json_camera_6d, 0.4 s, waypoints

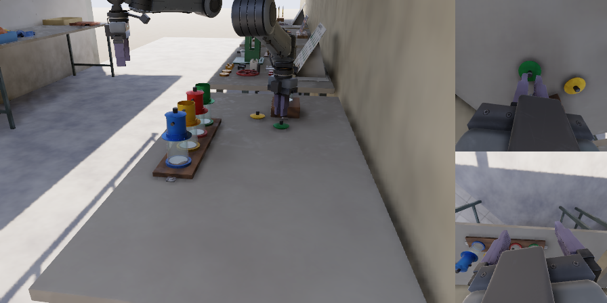R -350 -309 1249, 0 91 41, -10 -41 91, 94. L 189 -142 1316, 0 91 41, -70 -29 65, 16. Base. Camera 469, 0 -91 -41
{"right": {"position": [-0.350, -0.309, 1.249], "rotation": [-0.994, 0.045, -0.095, -0.105, -0.407, 0.907], "gripper": 0.094}, "left": {"position": [0.189, -0.142, 1.316], "rotation": [-0.713, 0.287, -0.639, -0.701, -0.291, 0.651], "gripper": 0.016}, "base": [0.000, 0.000, 0.000]}

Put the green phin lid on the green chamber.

{"right": {"position": [-0.350, -0.309, 1.249], "rotation": [-0.994, 0.045, -0.095, -0.105, -0.407, 0.908], "gripper": 0.094}, "left": {"position": [0.193, -0.140, 1.318], "rotation": [-0.719, 0.284, -0.634, -0.695, -0.294, 0.657], "gripper": 0.016}, "base": [0.000, 0.000, 0.000]}
